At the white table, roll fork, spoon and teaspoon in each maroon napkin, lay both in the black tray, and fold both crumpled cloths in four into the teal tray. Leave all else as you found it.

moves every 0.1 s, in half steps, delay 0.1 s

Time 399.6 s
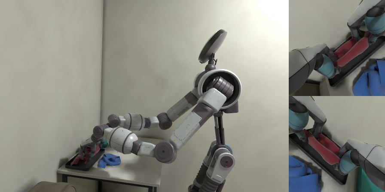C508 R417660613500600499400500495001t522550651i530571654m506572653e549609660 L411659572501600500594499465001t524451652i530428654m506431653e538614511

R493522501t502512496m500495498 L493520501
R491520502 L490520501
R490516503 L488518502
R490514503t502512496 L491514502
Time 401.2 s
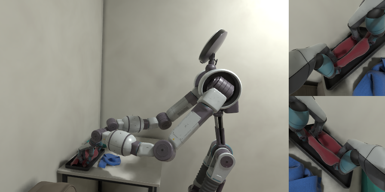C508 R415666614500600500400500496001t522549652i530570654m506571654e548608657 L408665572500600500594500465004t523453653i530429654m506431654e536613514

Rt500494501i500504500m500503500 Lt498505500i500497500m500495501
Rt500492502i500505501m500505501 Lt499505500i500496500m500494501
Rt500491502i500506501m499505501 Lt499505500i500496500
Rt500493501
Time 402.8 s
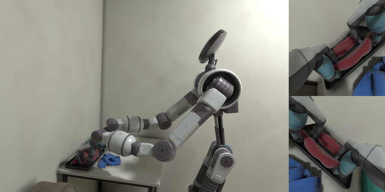C508 R414666613500600500400500496028t521534654i530582655m506582655e548608657 L408666572501600500594500465027t521466653i530418655m506418655e536613514

hold
hold
Rt500498500i500503500m500502500 Lt500503500i500498500m500498500
hold
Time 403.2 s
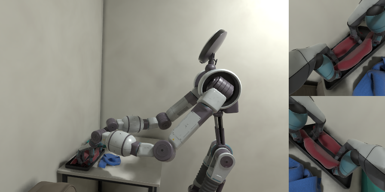C508 R414666613500600500400500496029t521533654i530582655m506583655e548608657 L408666572501600500594500465028t521466653i530418655m506418655e536613514

Rm500502500
hold
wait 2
Rt500497500i500502500m500502500 Lt500502500i500498500m500497500
Rm500503500
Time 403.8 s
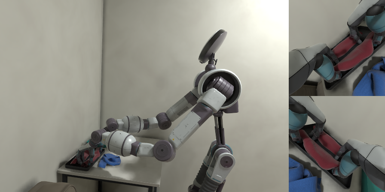C508 R414666614500600500400500496033t521531654i530585655m506585655e548608657 L408666572501600500594500465033t521468653i530416655m506416655e536613514

Ri500502500
hold
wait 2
R500496500t501499500i500501500m500501500 L500496500t501502500i500498500m500499500
R501488502 L499488498
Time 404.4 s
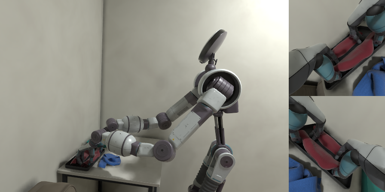C508 R414666613500600500400500496039t521529654i530588655m506588655e548608657 L408666572501600500594499465037t521470653i530414655m506413655e536613514

R501480504t501498500i500502500 L500480497
R501480504t500498500i500501500 L500478497t500501500m500499500
R501482504i500501500m500501500 L500480497t500502500i500499500m500499500
R500480503i500501500 L499482496
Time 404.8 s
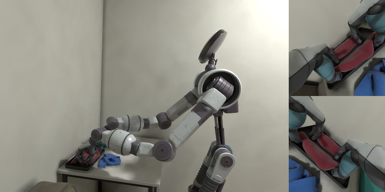C508 R415662614500600500400500496041t521527654i530589655m506589655e548608658 L408662572500600500594500465040t522472653i530412655m506412655e536613513

R504470505 L502472493t500501500
R512456508 L509456489
R518444511e505498530 L514442486
R520440512e505496530 L517438486
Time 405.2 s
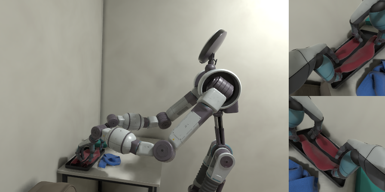C508 R416655615500600500400500496043t521526654i530590655m506590655e549608662 L409655570500600500594500465042t521473653i530411655m506411655e536612510

R515454508e503496521 L512454490500500500500
R507478505 L506478495
R500496500
hold
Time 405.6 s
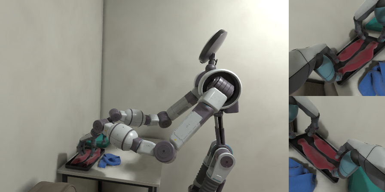C508 R419648617500600500400500496043t521526654i530590655m506590655e549607665 L412647568500600500594500465042t521473653i530411655m506411655e537612507

L497498500
hold
hold
hold
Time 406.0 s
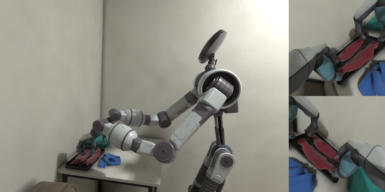C508 R419647617500600500400500495043t521526654i530590655m506590655e549607665 L411647568500600500594500465042t521473653i530411655m506411655e537612507

R501500502
hold
hold
hold
R504500489501498504500 L507498496501502502500
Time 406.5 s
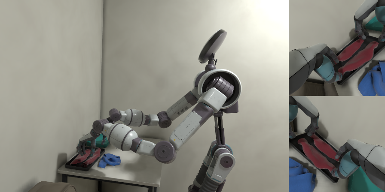C508 R419647617500600500400500495043t521526654i530590655m506590655e549607665 L411647568500600500594500465042t521473653i530411655m506411655e537612507

R507500478501496510500 L516496491501504504500
R512502468499496514500 L525496484502506506500
R514500464497494518500i500499500 L530492480504506507500
R514500461497492521500 L532492478504506507500
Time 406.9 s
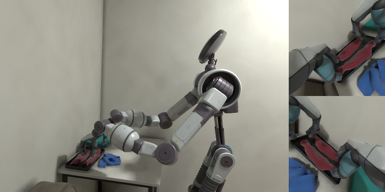C508 R420647611491600499401491492043t521526654i530590655m506590655e554611665 L416646565496600502592504462042t521473653i530411655m506411655e542614502

R513502466498492520500 L531494481504508507500
R510504468498494520500 L531496481504508507500
R507504471498494520500 L531494481504506507500
R507510471498496513500 L533496480505506506500
